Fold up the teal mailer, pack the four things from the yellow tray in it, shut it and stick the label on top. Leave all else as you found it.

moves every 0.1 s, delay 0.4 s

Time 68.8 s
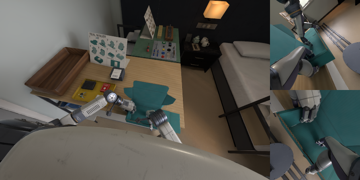C557 R529673291508594467488533594096t516491623i521606624m504607625r487607622l472604602e573635217 L491674310505600500402505517017t515467622i521435624m504434623r488434621l473434609e404621266 E511557

hold
Lm500500499
Rm503514499 Lt500502501i501497501m500497501r500501501l500503500
Lt500501502r500504501l500505500
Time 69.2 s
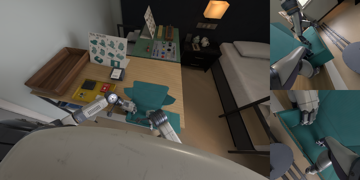C557 R529673291508594467488533594096t516492623i521606624m504607625r487607622l472604602e573635217 L492677310505600500402505517025t515470622i520431624m504430624r488430621l472429609e405622266 E511557

Ll500505500
Lr500499500l501505500
Lt500498501l501505500
Lt500497500l501500500
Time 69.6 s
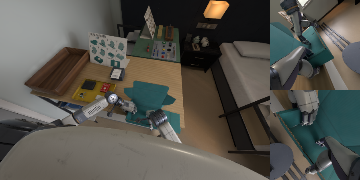C557 R529673291508594467488533594096t516492623i521606624m504606625r487607622l472604602e573635217 L492677310505600500402505517029t515472623i521428625m504428625r488431622l472432609e405622266 E511557

Lt500496500
Lt500496500
hold
Lt501491497i500506499m500502500r500502499l500498500
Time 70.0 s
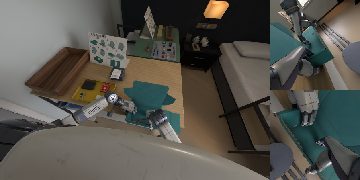C557 R529673291508594468488533594096t516492623i521606624m504606625r487607622l472604602e573635217 L492677310505600500402505517028t515470624i521428625m504427625r488429622l472434609e405622266 E511557

Lt502477491i499514497m500506499r500504499l500499500
Lt504465482i499520494m500510497r500506498
Lt504465482i499519494m500509497l500502500
Lt505465482i500519494m501509497r500505499
Ll500502500
